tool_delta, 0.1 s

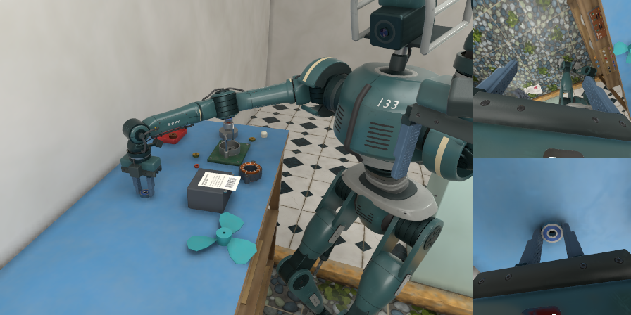R -283 617 869, 0 100 0, 97 0 -25, 34. L 243 220 313, 0 100 0, -52 0 86, 110. Base. Camera 635, 1 49 87, 100 -1 0

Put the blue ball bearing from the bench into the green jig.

R512510483500500496497 L500500500 B500500500
